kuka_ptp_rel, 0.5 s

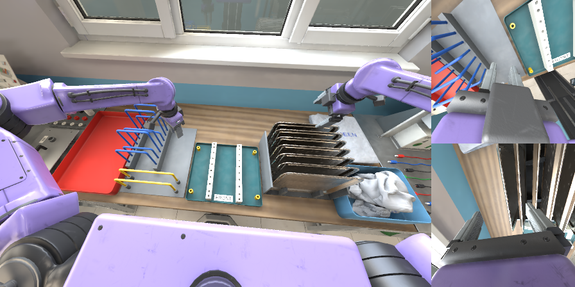R joints 149 57 27 102 -53 -72 -41, 553 -368 1114, 31 0 -95, -95 1 -31, 94. L joints 119 49 55 111 -51 -86 39, 474 204 1032, 0 0 -100, -64 -77 0, 30. Torso joints 829. Base. Head 5 58. Camera 119 6 1531, 53 5 -85, 9 -100 0

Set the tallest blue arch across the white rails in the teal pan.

L: PTP_REL {A1 -2.11, A2 6.20, A3 4.31, A4 -10.70, A5 2.80, A6 -9.10, A7 -31.03}
